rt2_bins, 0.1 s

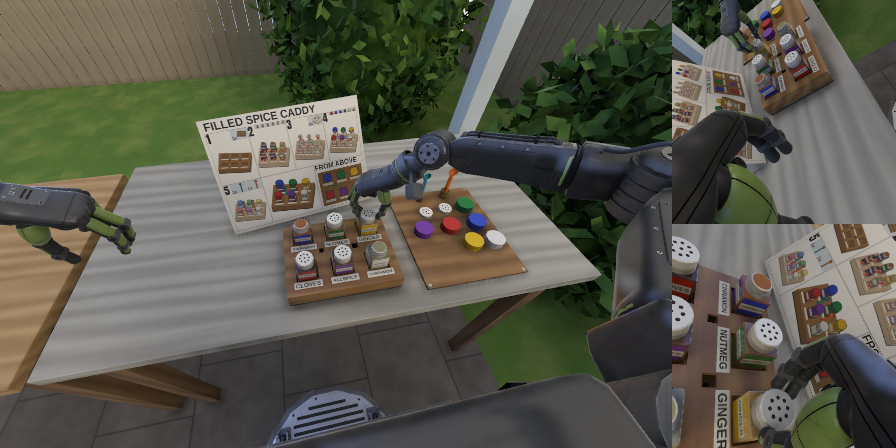R 509 -174 99, -1 1 -100, 50 86 1, 34, tips 15 20 125, 24 69 125, 6 69 125, -10 42 59, -22 41 53. L 411 333 211, -1 0 -100, -17 99 0, 61, tips 15 -9 125, 24 -85 126, 6 -85 125, -10 -40 66, -21 -39 60. Base. Head -11 50. Camera 98 -14 571, 63 -12 -77, -19 -98 0

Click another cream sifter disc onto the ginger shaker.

0 128 128 129 128 128 128 156 128 126 128 128 130 128 128 130 128 128 128 128 128 128 128 128 128 128 128 128 128 93 128 128 128 128 128 128 128 128 128 128 128 128 128 128 128 128 128 128 128 128
